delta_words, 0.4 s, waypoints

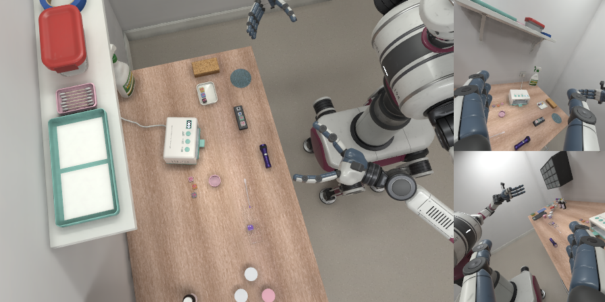R 135 1018 806, 9 7 -99, -91 41 -6, 126, tips 0 -75 145, 23 74 147, 0 74 147, -23 74 147. L 201 907 312, -92 7 39, 36 -23 90, 126, tips 0 76 145, 23 -74 147, 0 -74 147, -23 -74 147. Camera 1360, -2 94 33, 100 2 0

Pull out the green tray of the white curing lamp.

R left 3 down 85 near 1 tipright 1 L left 41 down 154 near 9 tipaway 2 tipright 10
